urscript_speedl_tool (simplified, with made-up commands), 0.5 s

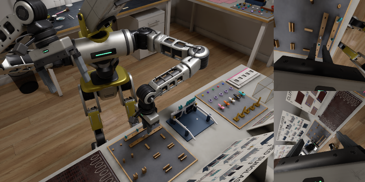R -217 366 459, 31 90 -32, -94 34 6, 110. L 8 731 571, 0 100 0, -57 0 82, 20. Base. Camera 799, -3 66 75, 100 5 0

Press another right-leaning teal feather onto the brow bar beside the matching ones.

right: speedl(in_tool([0.000, 0.000, 0.000, 0.00, 0.00, 0.00]), a=5)
right: rq_move(0)
left: speedl(in_tool([0.000, 0.001, 0.019, 0.00, 0.02, 0.00]), a=5)
left: rq_move(215)
set_base([0.000, 0.000, 0.000])
